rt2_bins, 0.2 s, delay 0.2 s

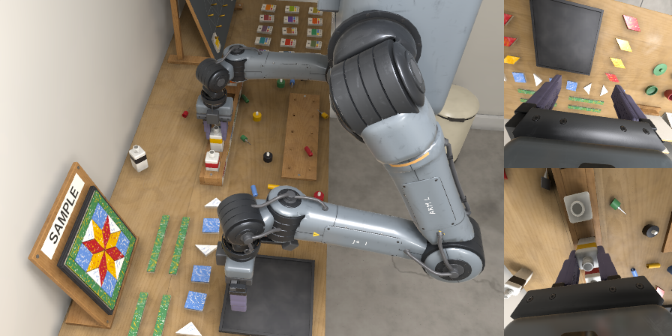R 363 -243 87, 0 0 -100, -100 0 0, 35. L 220 290 209, 0 0 -100, 0 100 0, 94. Base. Camera 146 804 1119, 7 -67 -74, -99 -11 0

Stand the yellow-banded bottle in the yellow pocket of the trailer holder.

0 128 128 120 128 128 128 255 128 128 128 128 128 128 0 128 128 128
